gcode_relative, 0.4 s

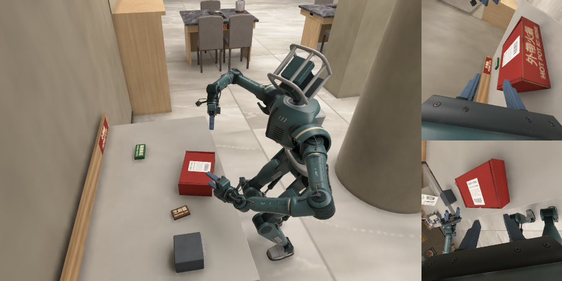R 427 -135 989, 17 59 -79, -21 -76 -61, 50. L 501 190 931, 48 -87 -9, -14 3 -99, 50. Base. Camera 658 1036 1810, -15 -78 -61, -98 19 -1

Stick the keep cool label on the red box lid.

M2
